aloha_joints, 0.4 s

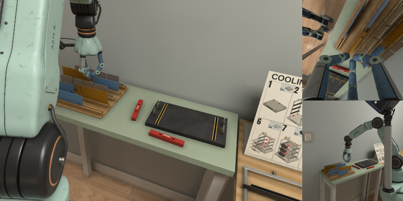R joints -21 18 100 -5 52 21, 436 174 120, 0 0 -100, 100 5 0, 7, tips 0 -17 144, 8 5 143, -8 5 143. Torso joints 220. Base. Camera -199 -252 528, 79 22 -57, 32 -94 8
[-0.375, 0.317, 1.753, -0.079, 0.907, 0.366, 0.05, 0.000, -0.017, 0.144, 0.008, 0.005, 0.143, -0.008, 0.005, 0.143, 0.220, 0.000, 0.000, 0.000]

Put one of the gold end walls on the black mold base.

[-0.365, 0.382, 1.761, -0.088, 0.830, 0.436, 0.15, 0.000, -0.019, 0.146, 0.017, 0.010, 0.147, -0.017, 0.010, 0.147, 0.220, 0.000, 0.000, 0.000]
